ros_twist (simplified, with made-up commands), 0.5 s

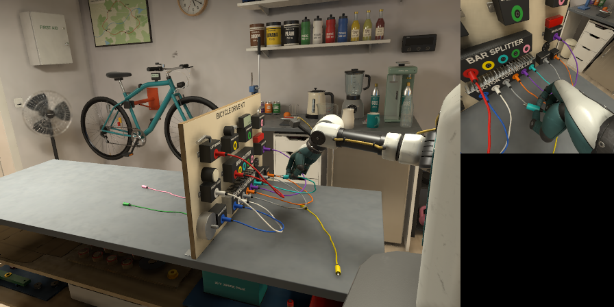R 481 -565 150, 24 44 -86, 64 -74 -20, 1, tips 18 34 106, 18 56 108, 7 45 63, -10 43 56, -22 42 51. Base. Camera 68 391 560, 54 -79 -29, -84 -55 -5

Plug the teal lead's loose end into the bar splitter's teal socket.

twist: {linear: {x: 0.059, y: -0.009, z: 0.067}, angular: {x: -0.06, y: -0.01, z: -0.70}}
gripper: {position: 0.000}
thumb: {thumb_x: 0.001, thumb_y: 0.000, thumb_z: 0.000}
index: {index_x: 0.000, index_y: -0.002, index_z: 0.000}
middle: {middle_x: 0.000, middle_y: 0.000, middle_z: 0.000}
ring: {ring_x: 0.000, ring_y: 0.000, ring_z: 0.000}
little: {little_x: 0.000, little_y: 0.000, little_z: 0.000}
cmd_vel: {linear: {x: 0.000, y: 0.000}, angular: {z: 0.000}}
